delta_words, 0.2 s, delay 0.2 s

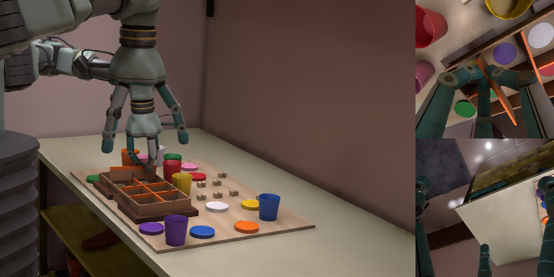R -107 287 1121, 0 100 0, 42 0 91, 142, tips 0 -82 147, 71 41 147, -71 41 147. L -129 522 1717, 10 99 6, 48 1 -88, 0, tips 0 9 146, 6 -4 146, -5 -4 145. Base. Camera 598, 1 25 97, 100 -6 0

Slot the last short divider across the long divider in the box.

R right 0 tipaway 0 L left 2 down 5 tipaway 0 open 16t500481489i477514481m522514482 B500500500
